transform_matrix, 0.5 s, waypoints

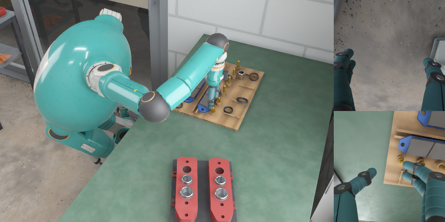R 472 -306 962, 1 -1 -100, 30 95 0, 49, tips 0 -33 146, 12 33 147, -12 32 147. L 85 354 217, 0 1 -100, 0 -100 -1, 126, tips 0 75 145, 12 -74 147, -12 -74 147. Base. Camera 242 -1273 1812, 5 73 -68, 100 -7 0
right matrix: -0.953 0.303 0.009 0.472 0.303 0.953 -0.006 -0.306 -0.010 -0.003 -1.000 0.962; gripper: 0.049; thumb: 0.000 -0.033 0.146; index: 0.012 0.033 0.147; middle: -0.012 0.032 0.147
left matrix: 1.000 -0.001 -0.003 0.085 -0.001 -1.000 0.005 0.354 -0.003 -0.005 -1.000 0.217; gripper: 0.126; thumb: 0.000 0.075 0.145; index: 0.012 -0.074 0.147; middle: -0.012 -0.074 0.147
base: 0.000 0.000 0.000

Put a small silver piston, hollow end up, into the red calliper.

right matrix: -0.947 -0.321 0.011 0.539 -0.321 0.947 0.003 -0.168 -0.012 -0.001 -1.000 0.955; index: 0.012 0.032 0.147
left matrix: 1.000 -0.001 -0.002 0.085 -0.001 -1.000 0.005 0.354 -0.002 -0.005 -1.000 0.217
